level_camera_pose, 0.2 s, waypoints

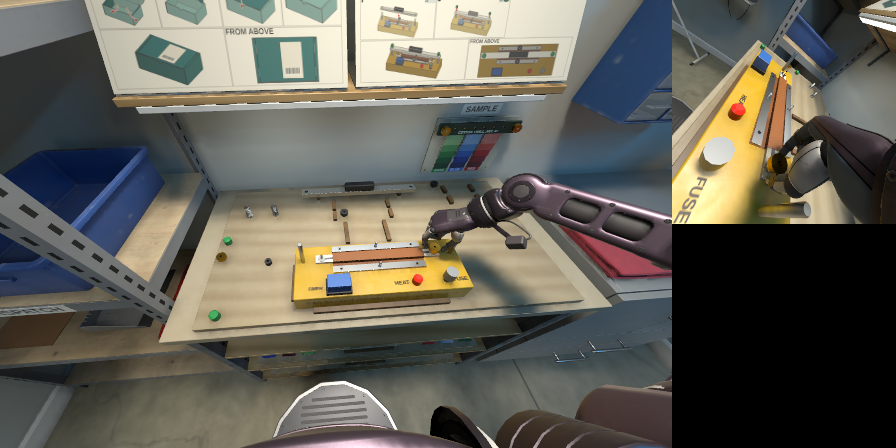R 234 435 311, 0 100 0, -96 0 27, 16, tips 14 19 104, 12 59 105, 6 38 58, -9 35 52, -18 34 47. Base. Camera 542, 0 75 66, 100 0 0
R559609328500600500404500527016t500500500i500500500m500500500r500500500l500500500 B500500500

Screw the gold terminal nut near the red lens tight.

R559609328500600500404500527005t485509499i515491499m500500499l500500499
